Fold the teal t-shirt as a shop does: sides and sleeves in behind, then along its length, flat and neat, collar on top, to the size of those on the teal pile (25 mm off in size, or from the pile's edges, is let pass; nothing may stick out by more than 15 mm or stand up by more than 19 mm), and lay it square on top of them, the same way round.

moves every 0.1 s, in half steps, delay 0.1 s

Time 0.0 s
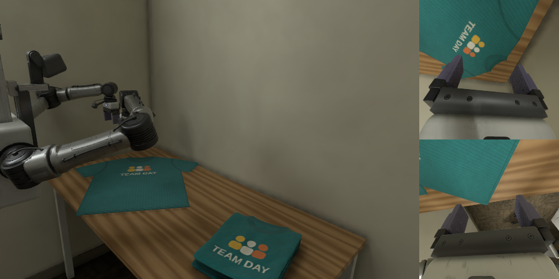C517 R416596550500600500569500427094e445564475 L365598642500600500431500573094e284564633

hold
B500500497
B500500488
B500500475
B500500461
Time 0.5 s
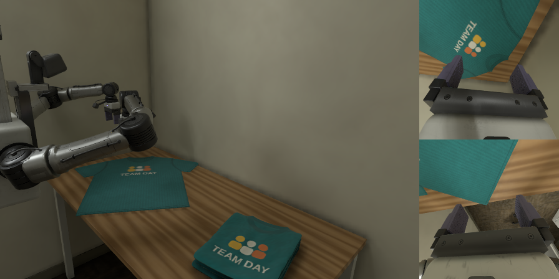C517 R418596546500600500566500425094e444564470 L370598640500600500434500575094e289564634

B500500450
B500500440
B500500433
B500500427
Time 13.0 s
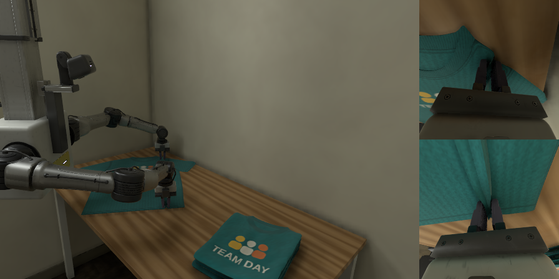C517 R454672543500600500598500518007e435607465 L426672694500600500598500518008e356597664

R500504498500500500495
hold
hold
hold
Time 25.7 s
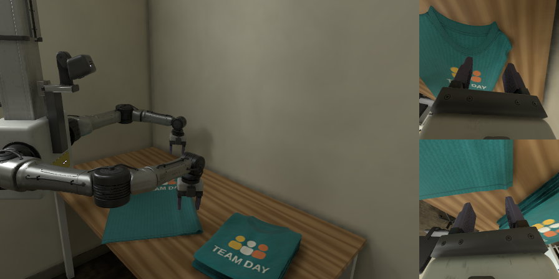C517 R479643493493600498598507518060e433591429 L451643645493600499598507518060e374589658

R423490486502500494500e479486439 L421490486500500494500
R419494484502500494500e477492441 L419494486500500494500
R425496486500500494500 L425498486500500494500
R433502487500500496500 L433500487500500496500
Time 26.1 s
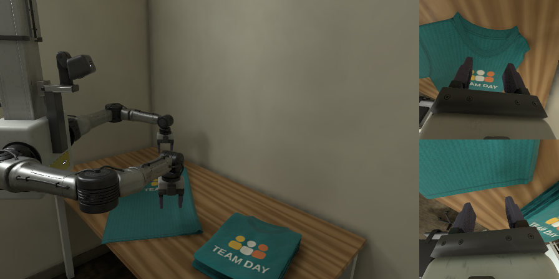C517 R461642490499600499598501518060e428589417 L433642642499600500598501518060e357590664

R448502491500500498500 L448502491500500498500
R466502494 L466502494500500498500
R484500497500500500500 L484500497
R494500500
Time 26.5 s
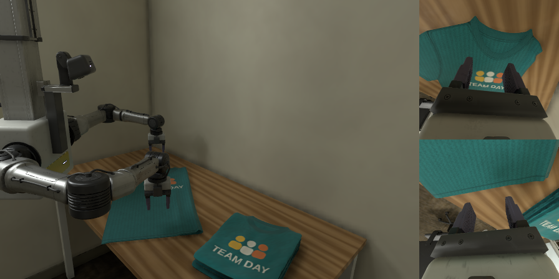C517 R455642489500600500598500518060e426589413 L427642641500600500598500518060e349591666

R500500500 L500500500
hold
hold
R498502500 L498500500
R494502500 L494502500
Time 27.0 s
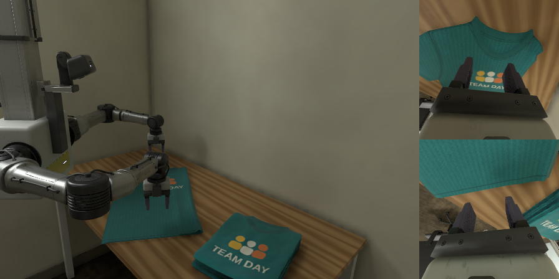C517 R454642489500600500598500518060e426589413 L426642641500600500598500518060e349591666

R486504497 L486504497
R476506495 L478508495
R468512494 L470512492
R462516494 L462514492
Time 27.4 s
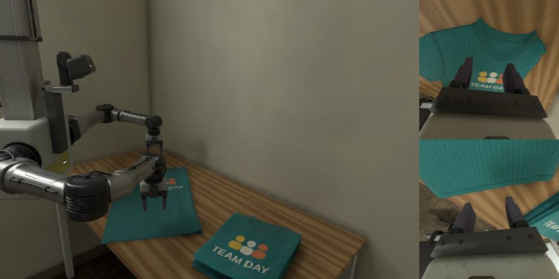C517 R449644488500600500598500518060e425590411 L421644640500600500598500518060e345592666

R456520492 L456518490
R452524492e491506484 L450524489
R450528489e491508484 L451530487
R452532490e491512484 L453532488
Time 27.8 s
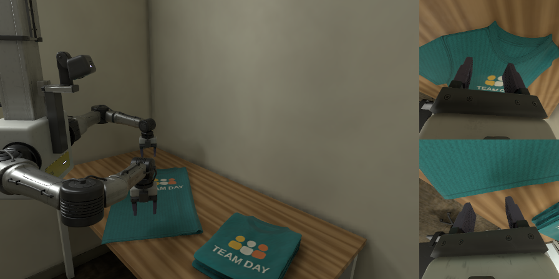C517 R440648486500600500598500518060e423592407 L413648638500600500598500518060e337593667

R456536492 L456536490
R460538494 L460540492
R466540494 L466540492
R472546495 L472544495
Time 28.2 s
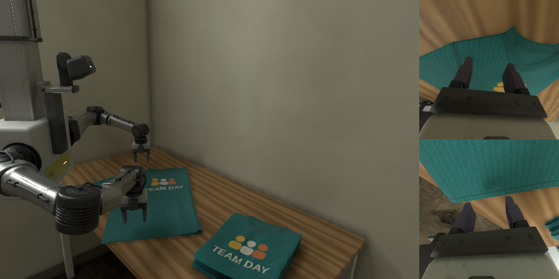C517 R432656485500600500598500518060e422596405 L404656636500600500598500518060e330595666

R478546495 L478546495
R482546497 L482546497
R488542499 L488542497
R492540500 L492538498
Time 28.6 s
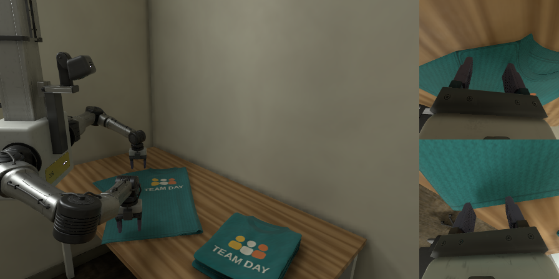C517 R428667484500600500598500518060e421602405 L400667635500600500598500518060e329595666

R496532500 L496532498
R498526500 L498526500
R498518500 L500518500
R500512500 L500512500
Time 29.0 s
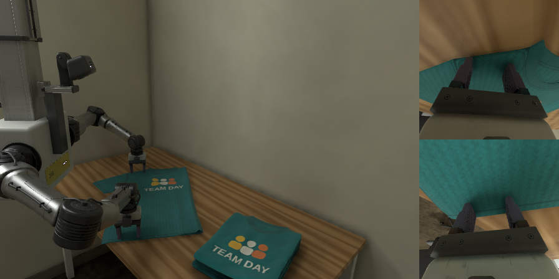C517 R427672484500600500598500518060e421605405 L400672635500600500598500518060e330596666

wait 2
R500504498
hold
R500504500500500500494 L500504500500500500493
R502504500 L502504500
R504504500500500500490 L504502500500500500490
R508504500500500500490 L506502502
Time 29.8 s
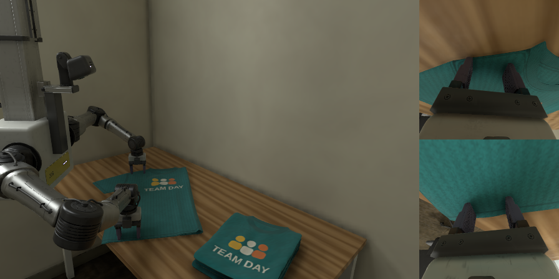C517 R428672484500600500598500518057e421606405 L400672635500600500598500518053e331596666

R510504501500500500490 L508504502500500500490
R508504500500500500490 L506504502500500502490
R506504500500500500490 L506502500500500502490
R506504500500500500492 L506502500500500500495
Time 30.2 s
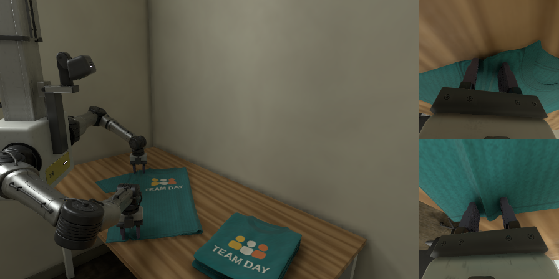C517 R429672484500600500598500518040e422605406 L402672635500600500598500518038e332596667

R506504500500500500490 L506504500502500500491
R506504500 L506504502
R506504500500500500493 L506502502500500500495
R508504500 L506502502
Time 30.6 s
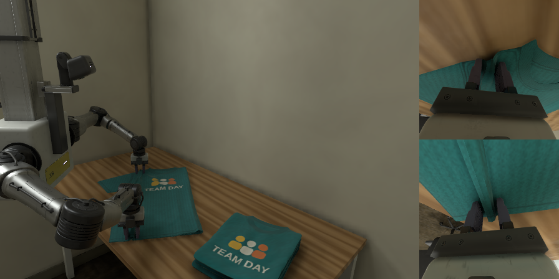C517 R431672485500600500598500518023e422605406 L403672635500600500598500518024e334596667

R506504500500500500494 L506504500500500500493
R508504500 L506504500
R508504500500500500494 L506502502500500500495
R508504500 L506502502
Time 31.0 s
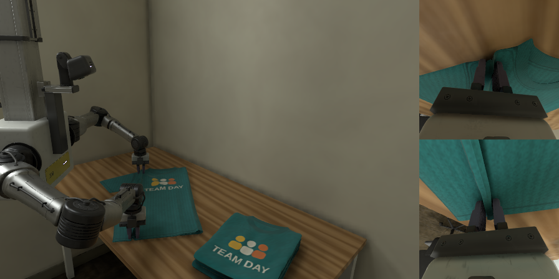C517 R432672485500600500598500518012e422605407 L405672636500600500598500518012e335596667

R506504500500500500494 L506504502500500500494
R508504500500500500494 L508504502500500500494
R508504500 L508504502
R508504500 L506504500
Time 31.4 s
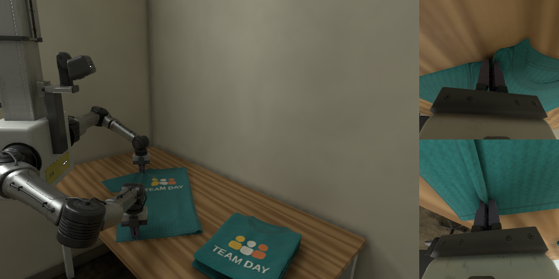C517 R433672485500600500598500518004e422605407 L406672636500600500598500518006e336596667

L504504500
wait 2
R502502498 L502500500
R504498498e500492498 L504498500
R508492500e502488500 L508492500
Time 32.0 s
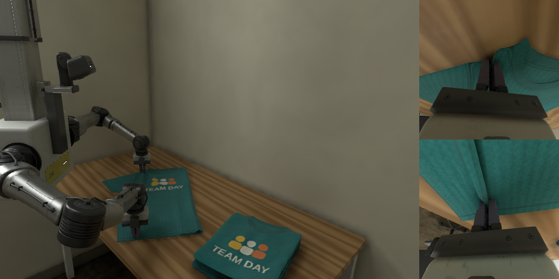C517 R434672485500600500598500518004e422605407 L406672636500600500598500518006e336596667

R512486501 L510484503
R514478503 L514478503
R516472503 L518472505
R522466505 L522466505
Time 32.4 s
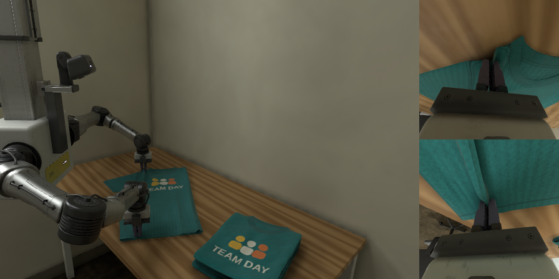C517 R436668486500600500598500518004e423602408 L409668636500600500598500518006e338595667

R526462505 L526462505
R530456506 L530458506
R534452506 L534454506
R536452506 L536452506
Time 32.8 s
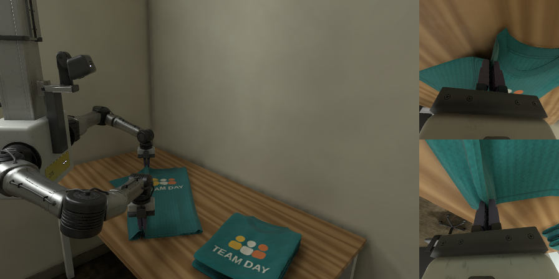C517 R442660487500600500598500518004e424597409 L414660638501600500598500518006e341594666

R538452506 L538452506
R538454506 L538452508
R538454508 L538454508
R540454508e507470514 L538454508
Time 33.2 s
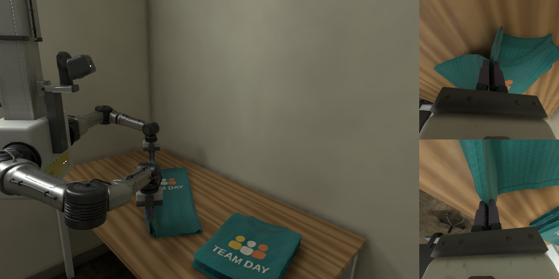C517 R450650488500600500598500518004e426593411 L422650639500600500598500518006e346593666

R540456506 L540456506
R542456506e502484508 L542456506e536480494
R542458508e507482516 L542458508
R542458508e507474518 L542456508502500500500
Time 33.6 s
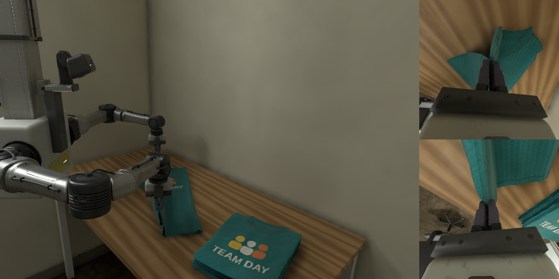C517 R458640489500600500598500518004e427588415 L431640640500600500598500518006e353590665

R544458508 L544458508e539482490
R546458508 L546458508
R546460508 L546460508
R544460508 L546462508
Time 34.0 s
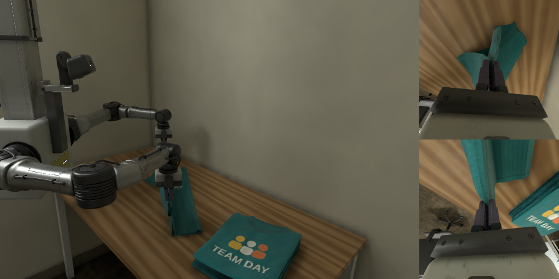C517 R468632491500600500598500518004e429583420 L440631642500600500598500518006e362586663

R546460508 L546462508
R548462508 L548462508
R550464509 L550462509
R550464509 L550462511
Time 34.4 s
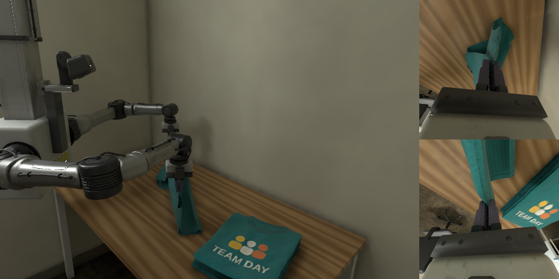C517 R477623493500600500598501518004e432580427 L450623644500600500598500518006e371583659

R550464511 L550464511
R546468508 L546468508
R542472508 L542472506e541478476
R536478506e504484534 L536478506
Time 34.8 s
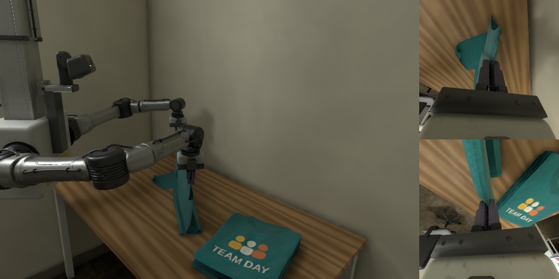C517 R487616495500600500598500518004e433577435 L460616646500600500598500518006e380579654

R532480506 L532480506
R526484503 L524486505
R520488503 L520488505
R512492503 L514492505
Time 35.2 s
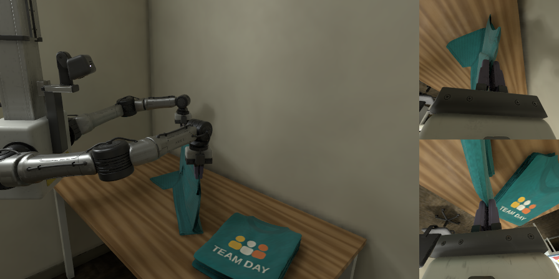C517 R494612496500600500598500518004e434575441 L466612647500600500598500518006e385577651

R508496502 L508496500
L502498500
hold
hold
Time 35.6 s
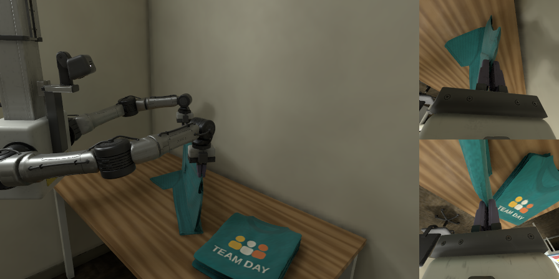C517 R495612496500600500598500518004e434575443 L467611647500600500598500518006e386577650

hold
hold
hold
hold
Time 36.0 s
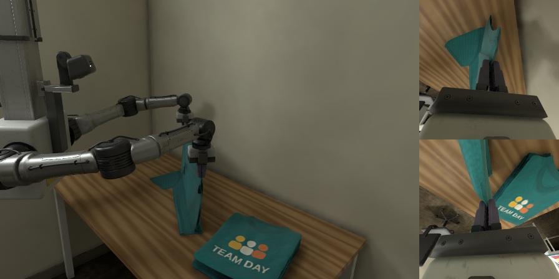C517 R495612496500600500598500518004e434575443 L467611647500600500598500518006e386577650

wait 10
R498500500 L500502500
R496502500 L498504500
R494506498 L494506500
R490510497 L488510497
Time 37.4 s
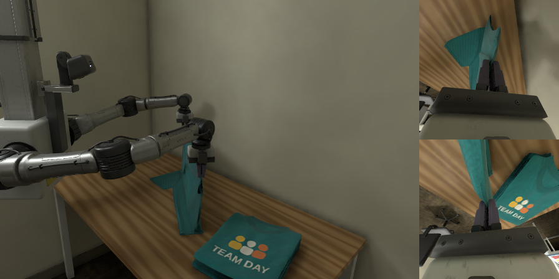C517 R495612496500600500598500518004e434575442 L467612647500600500598500518006e386577651

R486514497 L484514497
R482516497 L482516497
R478520495 L478520497
R474522495 L474524497
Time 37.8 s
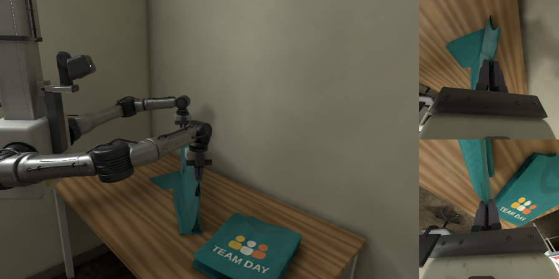C517 R491615496500600500598500518004e434577437 L464615646500600501598500518006e382579653

R470528494 L470526494
R468530494500500498500 L468528494
R466532494502500496500 L466532492500500496500
R466530492502500492500e490510459 L466532492500500492500
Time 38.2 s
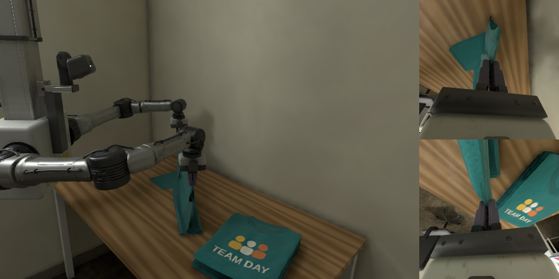C517 R485621495501600500598499518004e433580430 L457621645501600501598499518006e375582657

R466532492502500492500e490506463 L466532494501500490500
R466532494502500492500 L466532494500500492500
R468532494500500492500 L468532494500500492500
R468530494501500490500 L468530494503500490500
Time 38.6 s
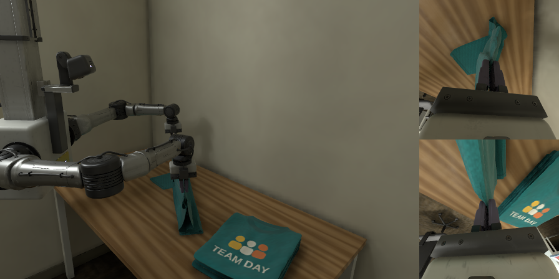C517 R477629493508600501598492518004e430582423 L449628644508600501598492518006e366586661

R468532494503500490500 L466532494503500490500
R466532492502500492500 L466532494500500492500
R466532494502500492500 L466532494500500492500
R468532494502500492500 L468530494503500490500
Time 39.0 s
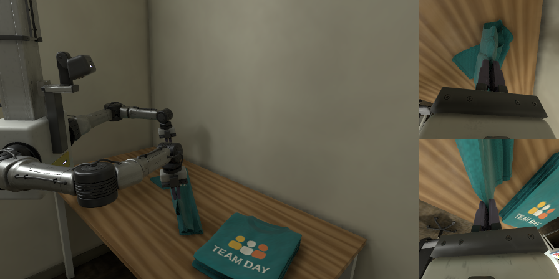C517 R471635492514599503597486518004e428585417 L443634643514599502597486518006e357589664

R468532494500500492500 L468532494503500490500
R466532492501500490500 L466532494500500492500
R466532494503500490500 L466532494500500492500
R466532494502500492500 L466532494503500490500
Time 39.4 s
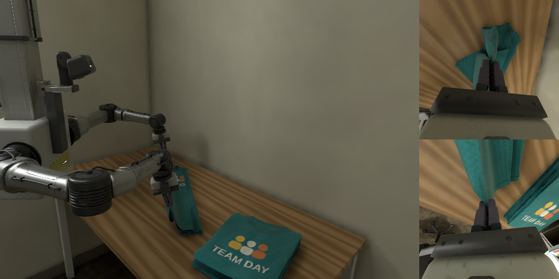C517 R463642490522598504596478517004e426589412 L435642641521598504596478518006e348592666

R468530494500500492500e493508486 L466532494503500490500
R468530492501500490500 L466530494501500490490
R468530494503500490500 L468530494500500492500
R466532494502500492500 L466530494500500492500
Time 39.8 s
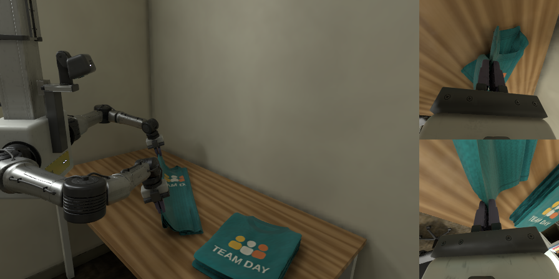C517 R456649489528596505594471517004e424592408 L429649640528596505594472518005e340593667

R466530492500500494500 L466530494502500492500
R466530492500500496500 L466530494
R466530494 L468530492500500496500
R468528494500500498500 L468528494
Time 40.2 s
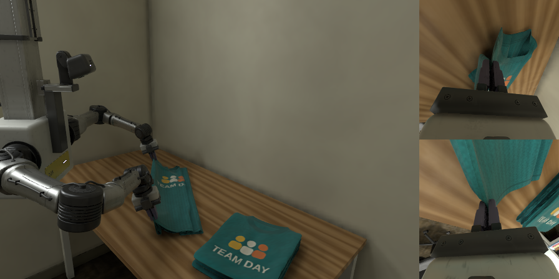C517 R450654488531595506593468517004e423596406 L422654639531595506593468517005e333594667

R466530494 L466528494e472508497
R466530494 L466528494e474508497
R466530494 L466528494e476506497
R468528492 L468528494e476504497
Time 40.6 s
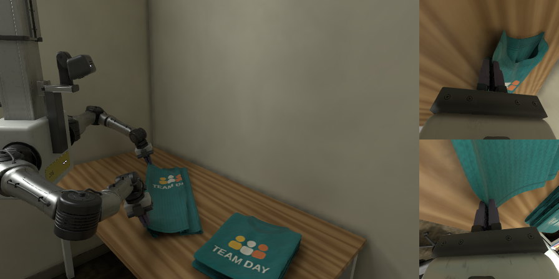C517 R443661487532595506593468517004e421600405 L415660638532595506593467517005e327595666

R470526494 L470528494
R472524495 L472526495
R476522495 L476522495
R480518495e498506500 L480518497
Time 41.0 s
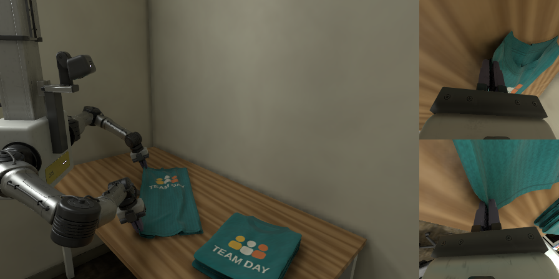C517 R437666486532595505593468517004e420604403 L409666636532595506593467517005e324595666

R484514497 L484514497
R488510497 L488510497
R492508498 L492508500
R496504500 L494504500
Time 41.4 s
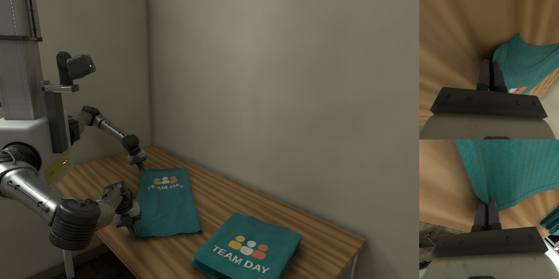C517 R433669485532595505593468517004e420605403 L406669636532595506593467517005e322595666

R498502500 L498502500
L500500500
hold
hold
R498500500 L498500500500500502500
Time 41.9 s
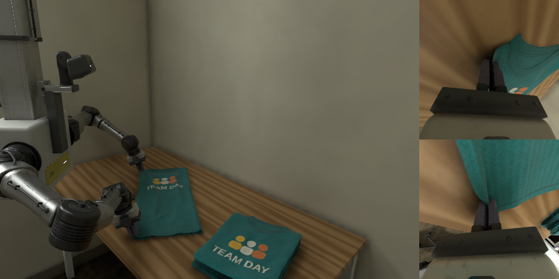C517 R433669485532595505593468517004e420605403 L405669636532595506593467517005e322595666

R496500500500500502500 L496500500
R494500498500500504500 L494500500500500504500
R492500498500500506500 L490500497500500504500
R490502497500500506500 L490500497500500504500
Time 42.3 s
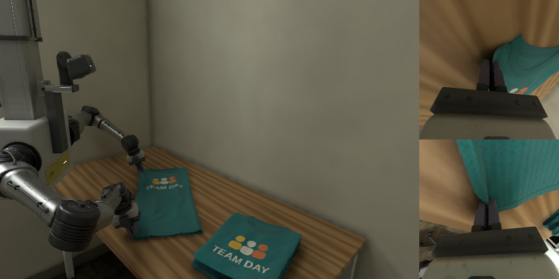C517 R432669485529595505594470517004e420605403 L404669636529595506594470518005e322595666

R490502499500500506500 L490502497500500504500
R492500500 L492502500500502504500
R494500500498500502500 L494500500500502504500
hold
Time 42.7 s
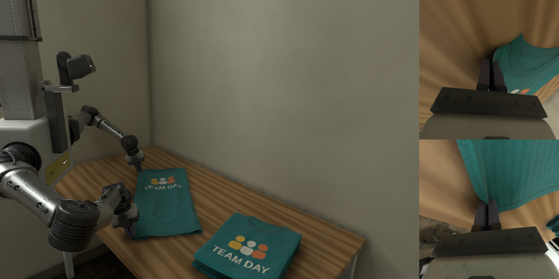C517 R430670484527596504595473517004e420605403 L402669635526596505595473517005e321595666

hold
hold
R500500500500500500524 L500502500500500500523
hold
L500500500
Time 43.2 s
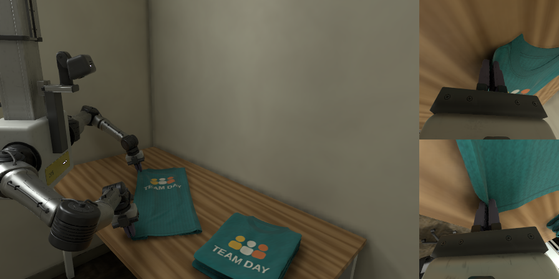C517 R430670484527596504595473517005e420605403 L403670635526596505595473517005e322595666

hold
hold
hold
hold
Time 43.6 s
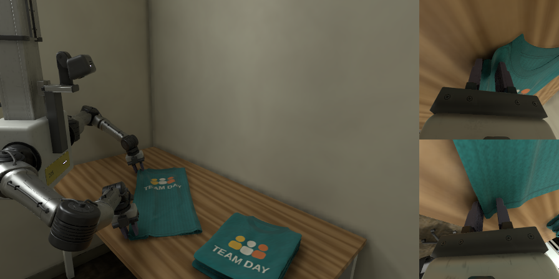C517 R430670484527596504595473517028e420605403 L403669635526596505595473517028e322595666

R498494498500500502500 L498494500498500502500
R492486498500500504500 L492486500498500504500
R488478497500500508500 L488478497500500508500
R486472497497500512500 L486472497499500510500
R488466497497500514500 L488466497497500514500
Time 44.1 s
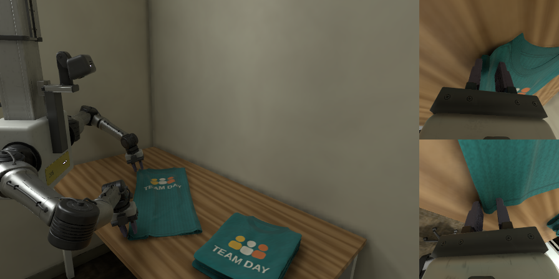C517 R428666484522597504596477517028e420602402 L401666635522597504596477517028e320595665

R490460499497500516540 L490460497495500518540
R494452502497502516540 L496452498497502516540
R502444504497508512540 L506446498499508510540
R505442510500512508540 L516444495500512508540
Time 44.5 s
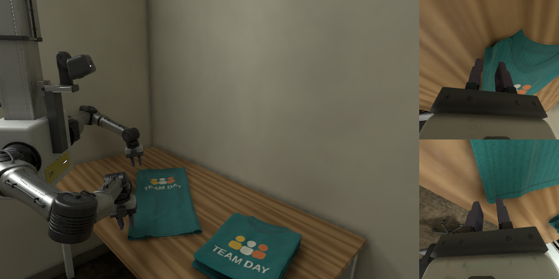C517 R427657484512599502598488516029e420596403 L399657634512599502598488516028e320594665

R507444516500512506537 L524444491500512508540
R509448524500512506500e517464525 L535448488500512506535e524498505
R512454533500514506500 L545452484500514506500e558500507
R514460541500514508500 L557458479500514508500
